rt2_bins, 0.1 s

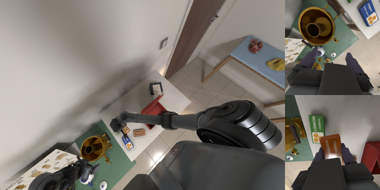R 357 53 100, 1 0 -100, 9 -100 0, 54. L 300 341 211, 0 0 -100, -86 -50 0, 94. Base. Head -43 68. Camera 202 -39 964, 27 -26 -93, -68 -73 0

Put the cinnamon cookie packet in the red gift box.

0 111 123 133 128 129 126 118 128 128 128 128 128 128 0 128 128 128 128 128
